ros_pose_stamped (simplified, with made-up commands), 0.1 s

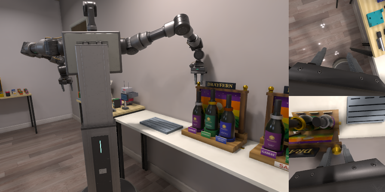R -32 -743 368, 0 0 -100, 79 61 0, 33. L 514 297 308, 34 -3 -94, -9 -100 0, 66. Base. Camera -1237 -75 542, 96 -20 -19, -21 -98 -4
right_pose: {position: {x: -0.0319, y: -0.7432, z: 0.3681}, orientation: {x: 0.443, y: 0.897, z: 0.001, w: 0.002}}
right_gripper: {position: 0.0334}
left_pose: {position: {x: 0.5139, y: 0.2966, z: 0.3084}, orientation: {x: 0.984, y: -0.042, z: 0.173, w: 0.006}}
left_gripper: {position: 0.0660}
base: {forward: 0.0000, left: 0.0000, turn_left: 0.000}

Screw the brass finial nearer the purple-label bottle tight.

right_pose: {position: {x: -0.0319, y: -0.7434, z: 0.3669}, orientation: {x: 0.484, y: 0.875, z: 0.001, w: 0.002}}
right_gripper: {position: 0.0254}
base: {forward: 0.0002, left: 0.0000, turn_left: 0.000}
